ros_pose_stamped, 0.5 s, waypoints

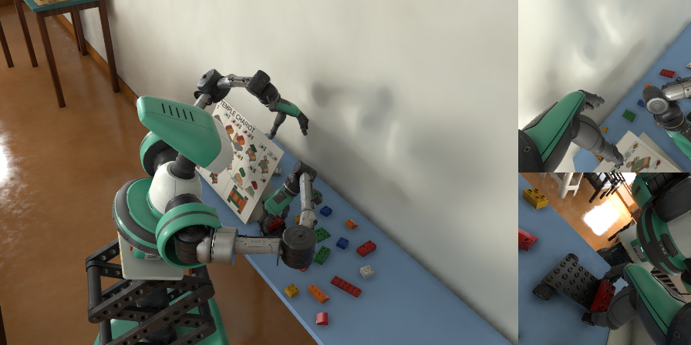R 410 -31 45, -4 16 -99, -95 -31 -1, 58, tips 14 10 124, 23 82 125, 6 83 125, -10 43 56, -22 41 51. L 488 97 320, 0 0 -100, -100 0 0, 96, tips 15 12 123, 21 -106 124, 4 -106 125, -13 -107 122, -28 -104 102. Base. Camera -26 -1215 1285, 24 74 -63, 96 -28 3
right_pose: {position: {x: 0.4099, y: -0.0307, z: 0.0455}, orientation: {x: -0.808, y: 0.583, z: 0.064, w: 0.055}}
right_gripper: {position: 0.0577}
right_thumb: {thumb_x: 0.0137, thumb_y: 0.0098, thumb_z: 0.1243}
right_index: {index_x: 0.0232, index_y: 0.0823, index_z: 0.1252}
right_middle: {middle_x: 0.0059, middle_y: 0.0826, middle_z: 0.1250}
right_ring: {ring_x: -0.0099, ring_y: 0.0429, ring_z: 0.0561}
right_little: {little_x: -0.0219, little_y: 0.0414, little_z: 0.0512}
left_pose: {position: {x: 0.4880, y: 0.0973, z: 0.3200}, orientation: {x: 0.707, y: -0.707, z: 0.000, w: 0.000}}
left_gripper: {position: 0.0960}
left_thumb: {thumb_x: 0.0151, thumb_y: 0.0120, thumb_z: 0.1231}
left_index: {index_x: 0.0211, index_y: -0.1057, index_z: 0.1242}
left_middle: {middle_x: 0.0040, middle_y: -0.1062, middle_z: 0.1253}
left_ring: {ring_x: -0.0125, ring_y: -0.1069, ring_z: 0.1216}
left_little: {little_x: -0.0281, little_y: -0.1044, little_z: 0.1022}
base: {forward: 0.0000, left: 0.0000, turn_left: 0.000}

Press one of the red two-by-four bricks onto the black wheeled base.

right_pose: {position: {x: 0.4104, y: -0.0308, z: 0.0493}, orientation: {x: -0.808, y: 0.583, z: 0.064, w: 0.055}}
right_gripper: {position: 0.0608}
right_thumb: {thumb_x: 0.0137, thumb_y: 0.0084, thumb_z: 0.1243}
right_index: {index_x: 0.0232, index_y: 0.0834, index_z: 0.1252}
right_middle: {middle_x: 0.0060, middle_y: 0.0837, middle_z: 0.1250}
right_ring: {ring_x: -0.0100, ring_y: 0.0432, ring_z: 0.0560}
right_little: {little_x: -0.0212, little_y: 0.0406, little_z: 0.0520}
left_pose: {position: {x: 0.4879, y: 0.0973, z: 0.3197}, orientation: {x: 0.707, y: -0.707, z: 0.000, w: 0.000}}
base: {forward: -0.0001, left: 0.0000, turn_left: 0.000}
